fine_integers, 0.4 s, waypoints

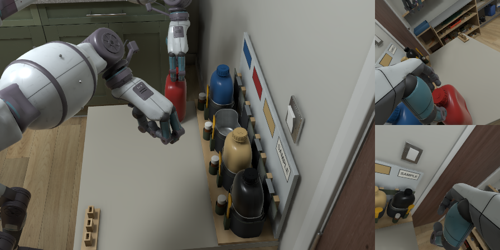R 733 -156 365, 12 -9 -99, 82 -55 15, 11, tips 24 36 133, 26 80 136, 9 54 93. L 742 322 210, 1 0 -100, -17 99 0, 58, tips 21 -19 152, 34 -97 154, 9 -97 154. Base. Camera 816 -847 1102, -2 71 -70, 100 4 1
73327,-15565,36475,26555,14113,955,1051,2376,3632,13306,2632,8003,13566,889,5443,9295,74181,32201,21022,-2699,31239,51,5770,2077,-1880,15246,3404,-9694,15425,874,-9686,15408,0,0,0

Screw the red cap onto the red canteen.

73302,-15560,36458,26557,14113,954,1097,2376,3644,13305,2633,8009,13562,890,5444,9307,74052,32259,21089,-8888,30037,-37,5755,2136,-1883,15343,3420,-9673,15430,870,-9701,15403,1,-2,-1
